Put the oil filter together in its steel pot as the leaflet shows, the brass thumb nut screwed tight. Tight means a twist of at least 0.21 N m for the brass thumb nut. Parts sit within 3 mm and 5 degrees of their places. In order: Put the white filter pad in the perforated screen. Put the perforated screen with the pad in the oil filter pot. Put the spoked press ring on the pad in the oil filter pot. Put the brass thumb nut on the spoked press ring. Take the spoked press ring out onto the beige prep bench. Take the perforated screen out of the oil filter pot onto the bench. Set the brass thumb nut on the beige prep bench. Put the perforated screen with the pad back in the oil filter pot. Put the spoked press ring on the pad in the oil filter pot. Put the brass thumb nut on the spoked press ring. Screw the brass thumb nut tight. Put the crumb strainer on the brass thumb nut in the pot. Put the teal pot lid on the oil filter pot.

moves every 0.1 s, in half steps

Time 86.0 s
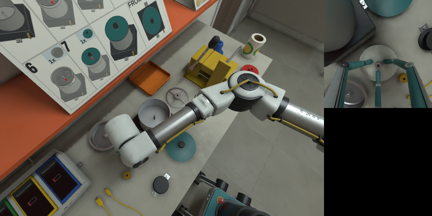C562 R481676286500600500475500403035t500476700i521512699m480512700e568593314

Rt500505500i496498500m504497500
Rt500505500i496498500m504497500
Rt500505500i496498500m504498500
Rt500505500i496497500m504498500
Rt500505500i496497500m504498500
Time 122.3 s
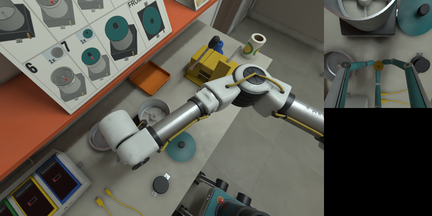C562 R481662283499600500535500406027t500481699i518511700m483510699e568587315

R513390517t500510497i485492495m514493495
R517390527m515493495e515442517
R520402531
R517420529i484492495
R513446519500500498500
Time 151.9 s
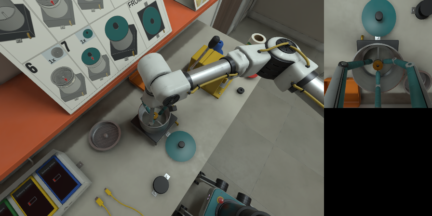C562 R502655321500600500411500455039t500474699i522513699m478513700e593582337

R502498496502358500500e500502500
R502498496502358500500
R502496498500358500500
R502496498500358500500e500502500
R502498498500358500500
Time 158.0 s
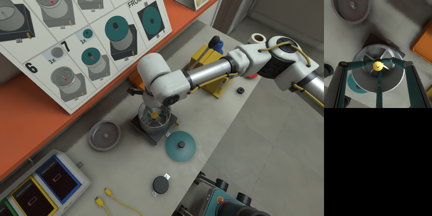C562 R502655321500600500561500580034t500477698i521506698m481517699e592581337

hold
Rt500499500i503502500m498500500
Rt500497501i502505501m497498501
Rt500497501i502506501m497497500
Rt500497501m497498500
hold
Ri500501500m499499500
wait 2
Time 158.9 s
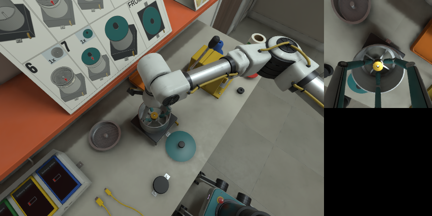C562 R502655321500600500561500580041t500473699i523513699m476514699e592581337

R502490498500492500500
R502484498500482500500
R502474498500470502500
R502468496500462500500
R500464496500456500500
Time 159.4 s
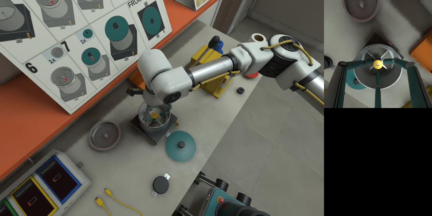C562 R502651321500600500546500589041t500473699i523513699m476514699e593580337

R500464498500454500500
R500462496500452500500
R500462496500452500500e496482496
R500462492502452502500e500480498
R495466482502454504500
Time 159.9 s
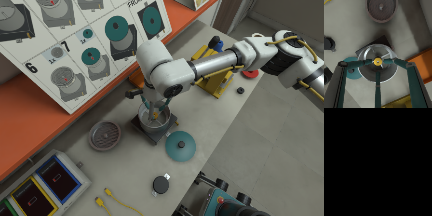C562 R501643321499600500512500599041t500473699i523513699m476514699e592577337

R488470461504456508500
R477476437507462514500
R465486406509468522500
R456494386511476527500
R448504378512480529500e469510480
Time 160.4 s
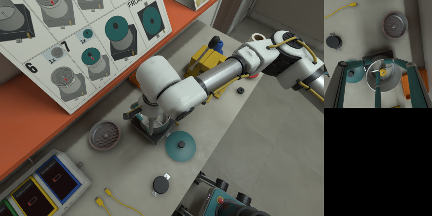C562 R494640305486599505487494599041t500473699i523513699m476514699e590576335

R436510383512482529500t500501500i499500500m501499500e461510472
R423520406509482528500t500505499i494497499m506496499e454516466
R410528432507486524500t500501500i499500500m501499500e452526462
R404536469505490518500t500503499i496498499m504498499e452532460
R400542495503492514500t500508498i490494497m510495497e452534458
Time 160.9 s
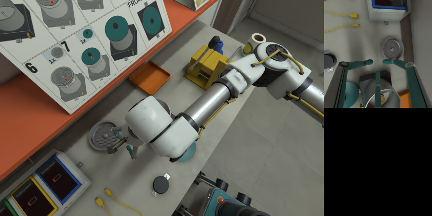C562 R475645290469595508479485596032t500477698i519511698m481511698e580579327

R401544515503494510500t500500501i499499500m501500500e454532456
R401546523502496508500t500504500i494496499m506496499e451532450
R403546529502496508500t500497501i505503502m495503502e449532446
R403544531502496508500t500500501i503502502m497501502
R414544532502496508500
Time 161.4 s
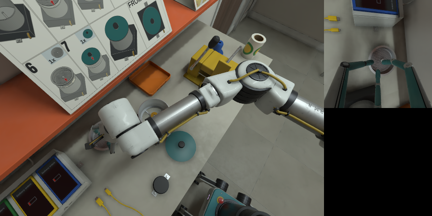C562 R454655296465593508476482595029t500479699i518510699m482510699e569586317

R428542536
R458538536
R484530535502500504500
R501520526
hold
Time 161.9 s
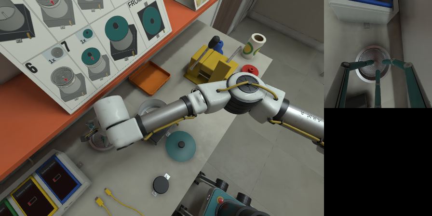C562 R446663303462592509476481595030t500479700i518511700m481510700e565591311

R502502504
hold
hold
hold
R502510498
R502522496
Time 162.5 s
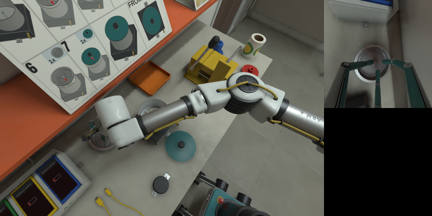C562 R446664304462592509476481595030t500479700i518511700m481510700e565592311

R502536496
R500540494e493518488
R502540496
R500534496
R502528496
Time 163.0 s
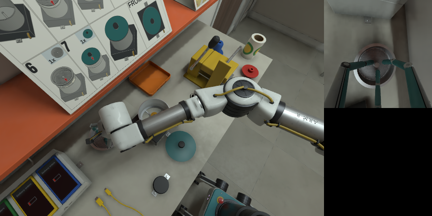C562 R446672303462592509476481595030t500479700i518511700m481510700e565595310

R502524496
R502518498
hold
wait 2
R502504498m500501500
R502506498t500503500i497498500m503499500
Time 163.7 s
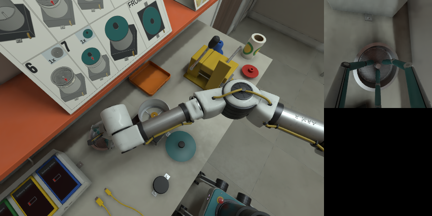C562 R446675303462592509476481595029t500479700i518511700m482510700e565597309

Rt500505500i495497500m505498500
Rt500505500m504497500
Rt500505500i495497500m504497500
R500504498t500504500i495497500m504497500
Rt500504500i499500499m499500500
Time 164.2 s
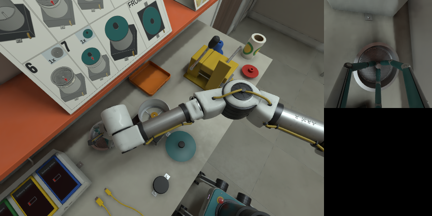C562 R446676303462592509476481595016t500487699i513507700m487508699e565598309

Rt500502499i495498498m503498499
Rt500506498i490495496m509494497
R502500498t500506497i488493495m511492496
R502484498t500507498i489493496m510493497
R504464498
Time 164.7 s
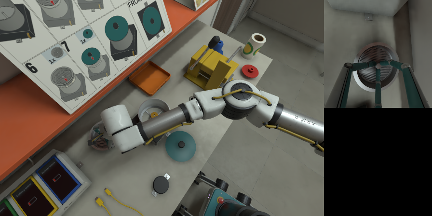C562 R446675303462592509476481595014t500488699i512506699m488507699e565598309

R514432501t500505498i491495497m508495497
R526408505t500505499i494497498m507496498e520452537
R543390512t500505498m508496497e535442552
R553380515t500506498i492497497m509495496e541436556
R563376517t500507498i491496497m510495496e547438558
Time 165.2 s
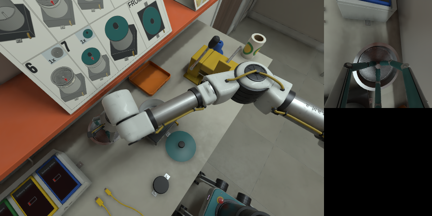C562 R453655306462592509476480595014t500487699i511506699m488507699e570588318

R571378518t500507498i491495497m511494496e549440556
R583390522500504498500e561446559
R595406527500506498500e575454564
R612432532500508498500
R622454536500510498500
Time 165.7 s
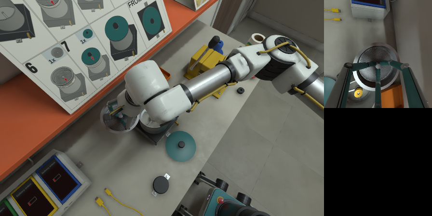C562 R473635312462592511479480596014t500487699i511506699m488507699e585577332

R630478537498512498500
R630490537498514498500
R624500536500514498500e607504555
R610508530500512498500e594506543
R577520520e568508529
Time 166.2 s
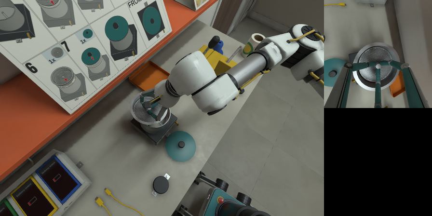C562 R499635320463592514488481597014t500487699i511506699m488507699e608577345

R543530510500504498500
R514528501
R504518498
hold
hold
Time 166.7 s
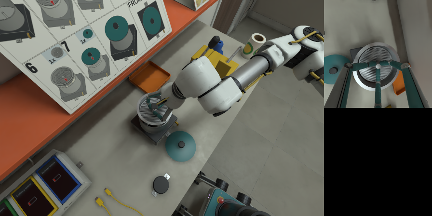C562 R502639321464592514489481598014t500487699i511506699m488507699e612579346

hold
R498496498500500494500
R496496498497500490500
R494496498497500486500
R496496496497500486500
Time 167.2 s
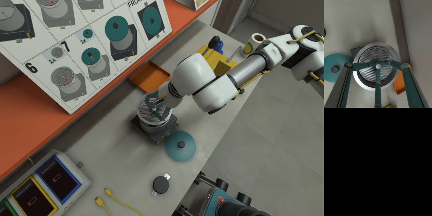C562 R502640321469594513488483598014t500487699i511506699m488507699e610578345

R498498496497500490500
R500502496
R502508498
R502512498
R502518498
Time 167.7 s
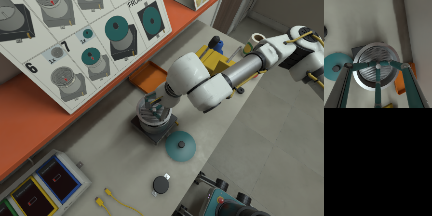C562 R502641321472595512488484598014t500487699i511506699m488507699e607578345

R502524496
R502528498
R502528498
R500524498
R500518496
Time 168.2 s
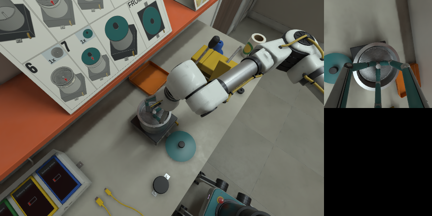C562 R502648321472595512488484598014t500487699i511506699m488507699e608581345

R500512496
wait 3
R502498496t500505498i493497498m508495497
Rt500502499i498499499m503498499
Rt500499500i501500500m499500500
Rt500499500i501501500m499501500
Rt500498500i501501500m498501500
